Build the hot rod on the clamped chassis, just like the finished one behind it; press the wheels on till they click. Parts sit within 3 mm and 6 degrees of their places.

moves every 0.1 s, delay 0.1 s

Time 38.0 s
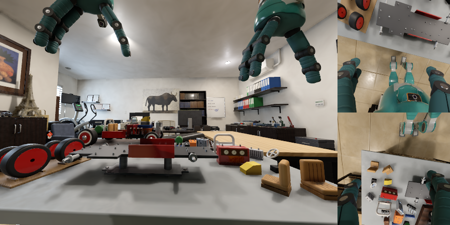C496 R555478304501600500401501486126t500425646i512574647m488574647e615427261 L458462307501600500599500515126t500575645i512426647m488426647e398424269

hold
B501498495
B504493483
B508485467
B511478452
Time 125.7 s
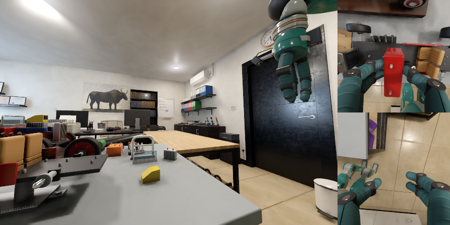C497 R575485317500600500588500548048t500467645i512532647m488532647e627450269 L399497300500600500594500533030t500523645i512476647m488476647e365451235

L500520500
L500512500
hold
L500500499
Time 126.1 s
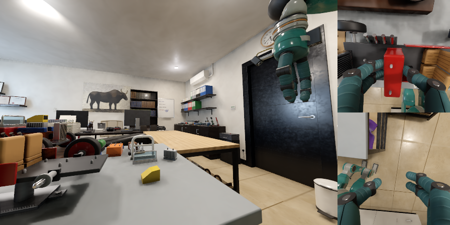C497 R575485317500600500588500548048t500467645i512532647m488532647e627450269 L399505300500600500595500533030t500523645i512476647m488476647e364453234

hold
hold
L502500503498500500500
L504501506496500500500
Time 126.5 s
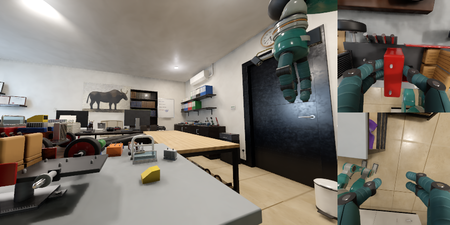C496 R575485317500600500588500548048t500467645i512532647m488532647e627450269 L399505300500600500595500533030t500523645i512476647m488476647e364453234

L504504506
L502507504498500500500
L501507502
L500505500m500518494
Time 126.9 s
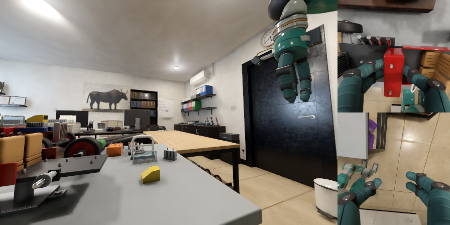C497 R575485317500600500588500548048t500467645i512532647m488532647e627450269 L401508302500600496595501533030t500523645i512476647m488476647e365454239

L500505500
L500505500
hold
hold
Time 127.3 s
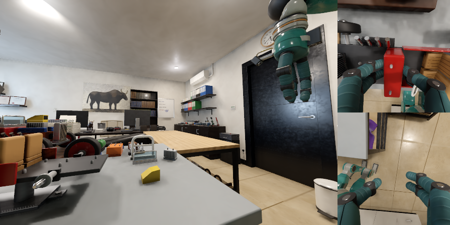C496 R575485317500600500588500548048t500467645i512532647m488532647e627450270 L400509302500600496595501533030t500523645i512476647m488476647e365454239

L500502500t500489497i500509498m500509498
Lt500499500i500501500m500501500
Lt500501500i500499500m500499500
Lt500503500i500497500m500497500
Lt500504500i500497500m500497500
Lt500505500i500496500m500496500
hold
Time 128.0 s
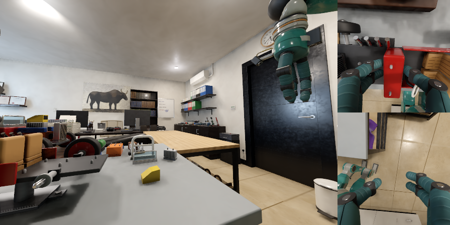C497 R575485317500600500588500548048t500467645i512532647m488532647e627450269 L400510302500600496595501533038t500528645i512473647m488473647e365454239

hold
hold
hold
L500496500
L500490500e502494500
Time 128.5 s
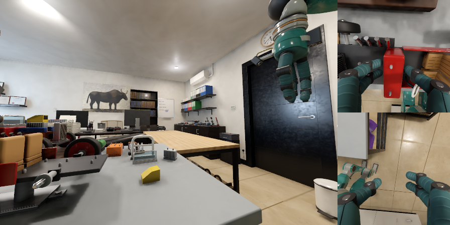C497 R575485317500600500588500548048t500467645i512532647m488532647e627450269 L400510302500600496595501533043t500531645i512470647m488470647e365454239

L497482500500497500500
L492476501500490500500
L487478502500479500500
L482485502501466500500
